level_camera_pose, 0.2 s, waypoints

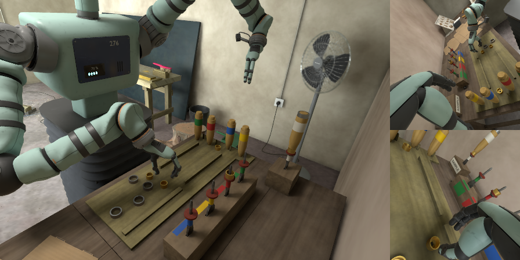R -69 433 516, 1 100 -1, 99 -1 -16, 35, tips 12 16 105, 20 64 105, 6 64 105. L 209 214 817, 0 100 0, 25 0 97, 81, tips 13 10 103, 20 -89 104, 5 -89 105. Base. Camera 491, 2 48 88, 100 -5 0
R483608379501600499599499484035t500500500i500500500m500500500 L552553454500600500525500597081t500500500i500500500m500500500 B500500500

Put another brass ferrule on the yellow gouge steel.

R482614379500600499599499484035m500499500 L552554454
